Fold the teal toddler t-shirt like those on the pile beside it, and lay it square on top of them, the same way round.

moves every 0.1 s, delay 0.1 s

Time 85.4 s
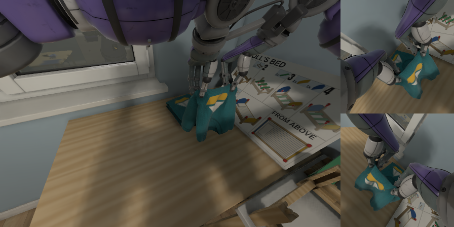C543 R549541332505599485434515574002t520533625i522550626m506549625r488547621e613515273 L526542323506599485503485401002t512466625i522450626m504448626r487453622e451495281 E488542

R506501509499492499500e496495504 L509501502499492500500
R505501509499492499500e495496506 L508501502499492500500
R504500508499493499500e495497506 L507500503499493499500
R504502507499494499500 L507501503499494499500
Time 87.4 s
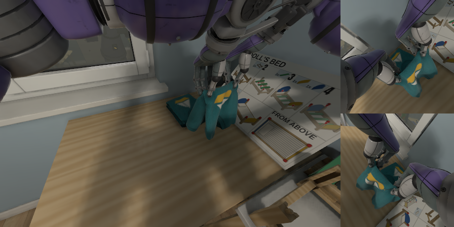C543 R552542337509598483425517563001t520534625i522550626m506549625r488547621e610513276 L530542324509598484517483403002t511466625i522450626m504448626r487453622e459494281 E488542

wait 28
R499503502 L498503502
R497506505 L496506504499500499500
R496508507499499500500 L495508506
R495508508499499499500 L494508508
R494506509499500499500 L494507509499500499500
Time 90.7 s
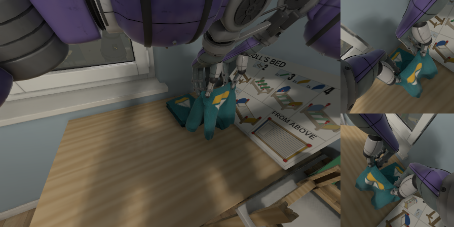C543 R551544339509598483424518563001t520534625i522550626m506549625r488547621e609514278 L529544326510598483517482403002t511466625i522450626m504448626r487453622e458497282 E488542

R493504510 L494504510
R492502511499500499500 L493502512499500499500
R493501513498500499500 L492501513498500499500
R492501514498500499500 L491501514498500499500
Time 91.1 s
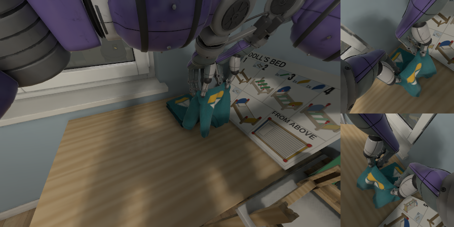C543 R548546343510598481425520563001t520534625i522550626m506549625r488547621e604513282 L526546331511598482517480403002t511466625i522450626m504448626r487453622e456499283 E488542

R491501515498500499500 L491500515498500499500
R491501516 L491501515498500499500
R491501516499500499500 L491502515498500499500
R491502516499500498500 L491502516
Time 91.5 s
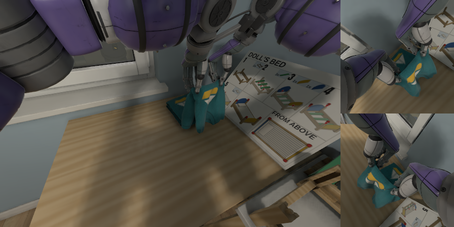C543 R545546349511597478425522562001t520534625i522550626m506549625r488547621e598512288 L523547337513597479516477404002t511466625i522450626m504448626r487453622e456501284 E488542

R491503516499500498500 L491503516499500499500
R491504515499500499500 L491504516499500499500
R491504515e484498510 L491504515
R491505515e484497510 L491504514e503501501
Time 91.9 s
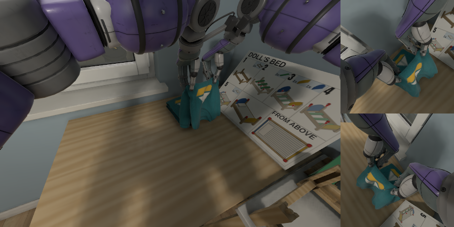C543 R541547356513596476425525561001t520534625i522550626m506549625r488547621e590512293 L519548343514596477516475404002t511466625i522450626m504448626r487453622e457504285 E488542

R492505513500500500500 L492505513
R493505512 L492505513
R493507513 L493507513
R493508512 L493508512
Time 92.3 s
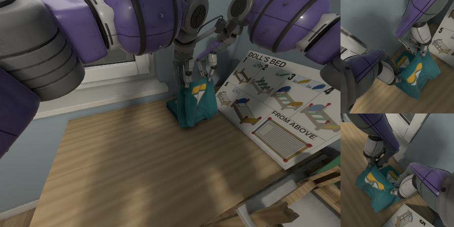C543 R537550361513596476425525561001t520534625i522550626m506549625r488547621e584512297 L516550349514596477516475404002t511466625i522450626m504448626r487453622e458506285 E488542

R494507511 L493508510
R495507510 L494507509
R495507509 L495507509
R496506508 L496506508
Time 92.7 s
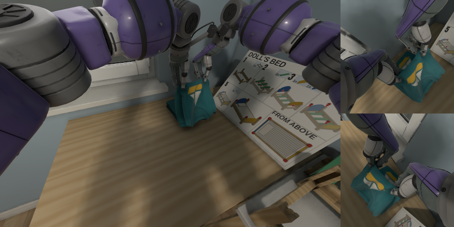C543 R535553366513596476425525561001t520534625i522550626m506549625r488547621e579513300 L513553353514596477516475404002t511466625i522450626m504448626r487453622e459508286 E488542

R496505506 L496505506
R498503503 L498503503
R499502501
hold
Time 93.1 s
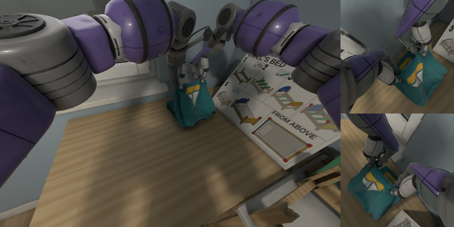C543 R534554368513596476425525562001t520534625i522550626m506549625r488547621e577514300 L512555355514596477516475404002t511466625i522450626m504448626r487453622e459509286 E488542

R500500500 L500500500
hold
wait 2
R499501502500501500500 L499502502499499500500
R498503504500502501500 L498504504500497500500
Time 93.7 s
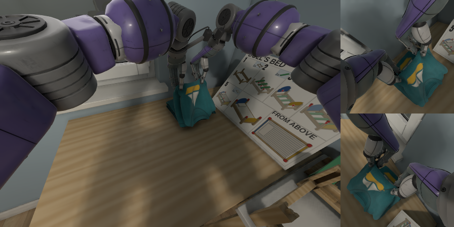C543 R534555368513596476426525562001t520534625i522550626m506549625r488547621e577514301 L512555356514596477516475405002t511466625i522450626m504448626r487453622e460510286 E488542

R497505506500503501500 L497506506500496499500
R498506507499505502500 L496506506501495499500
R497507507499507502500 L495506507502493498500
R497507507499508503500 L495507507502492498500
